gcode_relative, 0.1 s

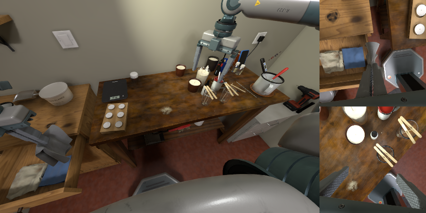R 517 -358 375, 0 0 -100, -86 -50 0, 128. L 388 367 287, 0 -1 -100, 0 -100 1, 4. Base. Head -14 50. Camera 128 -19 676, 62 -16 -77, -25 -97 0

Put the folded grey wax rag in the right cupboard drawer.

T1 G91 G1 X0.0 Y0.4 Z0.1
T2 G91 G1 X-4.4 Y12.1 Z-9.2 A0.0 B0.0 C0.0 S6.3
